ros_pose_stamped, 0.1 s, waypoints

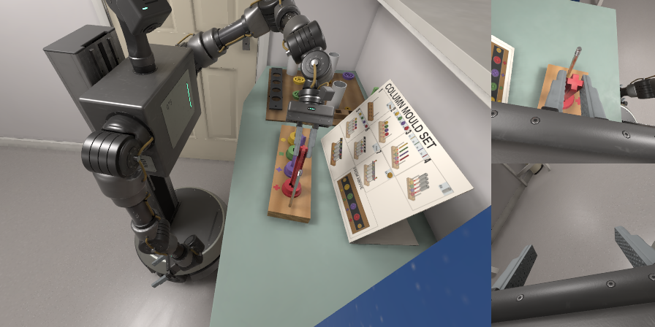R 16 -327 367, -71 -60 -37, -47 79 -39, 110. L 521 -151 1058, -1 -71 -71, -100 1 1, 20. Base. Camera 447 -599 1487, -11 66 -74, 98 18 2
right_pose: {position: {x: 0.0158, y: -0.3267, z: 0.3671}, orientation: {x: 0.112, y: -0.819, z: 0.301, w: 0.476}}
right_gripper: {position: 0.1100}
left_pose: {position: {x: 0.5215, y: -0.1508, z: 1.0584}, orientation: {x: 0.651, y: -0.656, z: 0.266, w: 0.274}}
left_gripper: {position: 0.0202}
base: {forward: 0.0000, left: 0.0000, turn_left: 0.000}

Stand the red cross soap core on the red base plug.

right_pose: {position: {x: 0.0156, y: -0.3268, z: 0.3676}, orientation: {x: 0.111, y: -0.820, z: 0.300, w: 0.475}}
left_pose: {position: {x: 0.5191, y: -0.1492, z: 1.0524}, orientation: {x: 0.651, y: -0.656, z: 0.266, w: 0.274}}
left_gripper: {position: 0.0164}
